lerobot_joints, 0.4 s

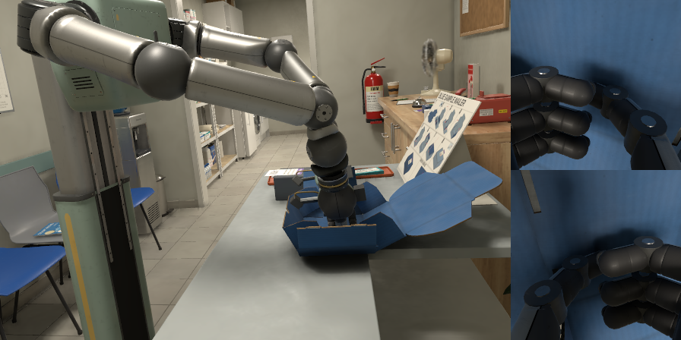R joints 71 17 -94 51 -59 6 19, 643 -87 17, 4 32 -95, -25 92 30, 0, tips 0 3 144, 23 11 108, 0 11 108, -23 11 108. L joints 75 21 -108 75 -41 -4 64, 606 29 16, 19 -34 -92, -17 91 -37, 0, tips 0 -3 143, 23 -11 108, 0 -11 108, -23 -11 108. Torso joints 829. Base. Camera 825 -963 393, -38 90 -22, 92 37 -10
{"right_j1.pos": 70.8, "right_j2.pos": 17.4, "right_j3.pos": -93.7, "right_j4.pos": 51.3, "right_j5.pos": -58.9, "right_j6.pos": 5.8, "right_j7.pos": 19.0, "right_grip.pos": 0, "right_thumb_x.pos": 0.0, "right_thumb_y.pos": 2.6, "right_thumb_z.pos": 143.5, "right_index_x.pos": 23.0, "right_index_y.pos": 11.1, "right_index_z.pos": 108.0, "right_middle_x.pos": 0.0, "right_middle_y.pos": 10.7, "right_middle_z.pos": 108.1, "right_ring_x.pos": -23.0, "right_ring_y.pos": 11.2, "right_ring_z.pos": 108.0, "left_j1.pos": 75.4, "left_j2.pos": 21.3, "left_j3.pos": -108.1, "left_j4.pos": 75.4, "left_j5.pos": -41.1, "left_j6.pos": -4.5, "left_j7.pos": 64.2, "left_grip.pos": 0, "left_thumb_x.pos": 0.0, "left_thumb_y.pos": -3.5, "left_thumb_z.pos": 143.2, "left_index_x.pos": 23.0, "left_index_y.pos": -10.8, "left_index_z.pos": 108.3, "left_middle_x.pos": 0.0, "left_middle_y.pos": -11.4, "left_middle_z.pos": 108.3, "left_ring_x.pos": -23.0, "left_ring_y.pos": -11.3, "left_ring_z.pos": 107.9, "t1.pos": 828.6, "forward.pos": 0.0, "left.pos": 0.0, "turn_left.pos": 0.0}

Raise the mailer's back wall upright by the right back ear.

{"right_j1.pos": 68.2, "right_j2.pos": 23.6, "right_j3.pos": -91.4, "right_j4.pos": 64.8, "right_j5.pos": -56.8, "right_j6.pos": -2.1, "right_j7.pos": 30.8, "right_grip.pos": 0, "right_thumb_x.pos": 0.0, "right_thumb_y.pos": -4.7, "right_thumb_z.pos": 147.8, "right_index_x.pos": 23.0, "right_index_y.pos": 10.8, "right_index_z.pos": 108.8, "right_middle_x.pos": 0.0, "right_middle_y.pos": 11.0, "right_middle_z.pos": 108.1, "right_ring_x.pos": -23.0, "right_ring_y.pos": 10.7, "right_ring_z.pos": 108.5, "left_j1.pos": 76.0, "left_j2.pos": 21.7, "left_j3.pos": -110.0, "left_j4.pos": 75.2, "left_j5.pos": -40.6, "left_j6.pos": -0.6, "left_j7.pos": 57.4, "left_grip.pos": 1, "left_thumb_x.pos": 0.0, "left_thumb_y.pos": 7.1, "left_thumb_z.pos": 148.4, "left_index_x.pos": 23.0, "left_index_y.pos": -10.9, "left_index_z.pos": 108.2, "left_middle_x.pos": 0.0, "left_middle_y.pos": -11.9, "left_middle_z.pos": 109.0, "left_ring_x.pos": -23.0, "left_ring_y.pos": -11.4, "left_ring_z.pos": 107.9, "t1.pos": 828.1, "forward.pos": 0.0, "left.pos": 0.0, "turn_left.pos": 0.0}
